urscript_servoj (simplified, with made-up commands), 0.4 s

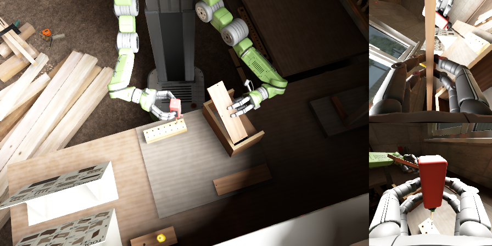R joints 2 -12 53 69 104 -94 51, 563 21 1098, 31 94 -17, 95 -31 1, 35, tips 18 -23 145, 18 28 147, -18 28 146, -18 -22 144. L joints 38 -1 74 7 131 -123 -26, 568 264 1062, 48 -88 -1, -45 -24 -86, 6, tips 18 10 146, 18 -12 146, -18 -12 147, -18 10 147. Torso joints 749. Base. Camera 1091 74 2208, -38 -1 -92, 2 100 -2
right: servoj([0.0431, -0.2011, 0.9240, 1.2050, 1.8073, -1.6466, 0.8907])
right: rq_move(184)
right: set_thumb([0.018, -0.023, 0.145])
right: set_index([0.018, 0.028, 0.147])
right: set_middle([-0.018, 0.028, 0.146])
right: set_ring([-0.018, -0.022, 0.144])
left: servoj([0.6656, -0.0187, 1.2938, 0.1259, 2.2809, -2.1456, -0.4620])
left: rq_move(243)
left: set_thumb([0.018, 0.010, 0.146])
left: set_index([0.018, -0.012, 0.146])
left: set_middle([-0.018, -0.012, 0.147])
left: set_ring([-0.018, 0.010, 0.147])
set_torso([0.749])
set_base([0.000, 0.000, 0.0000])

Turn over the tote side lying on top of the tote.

right: servoj([0.0434, -0.2025, 0.9251, 1.2069, 1.8072, -1.6466, 0.8915])
right: rq_move(214)
right: set_thumb([0.018, 0.015, 0.124])
right: set_index([0.017, -0.026, 0.114])
right: set_middle([-0.019, -0.026, 0.114])
right: set_ring([-0.019, 0.027, 0.109])
left: servoj([0.6660, -0.0487, 1.4943, 0.0086, 2.3003, -2.1478, 0.3243])
left: rq_move(255)
left: set_thumb([0.018, -0.005, 0.139])
left: set_index([0.018, 0.007, 0.138])
left: set_middle([-0.018, 0.009, 0.137])
left: set_ring([-0.018, -0.010, 0.136])
set_base([0.000, 0.000, 0.0001])
